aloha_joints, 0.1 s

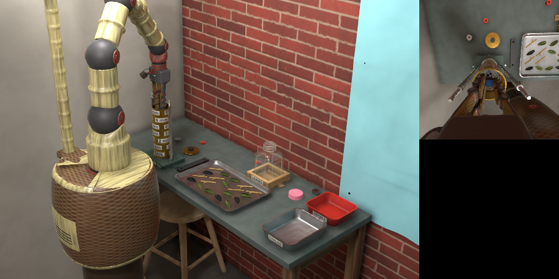R joints -29 3 33 99 0 44 32, 471 245 1027, 1 0 -100, -6 -100 0, 18. Torso joints 260. Base. Camera -989 -1632 2046, 61 65 -45, 73 -68 0
[-0.508, 0.050, 0.578, 1.733, -0.004, 0.769, 0.567, 0.13, 0.260, 0.000, 0.000, 0.000]

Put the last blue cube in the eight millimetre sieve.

[-0.508, 0.052, 0.577, 1.730, -0.004, 0.772, 0.567, 0.21, 0.260, 0.000, 0.000, 0.000]
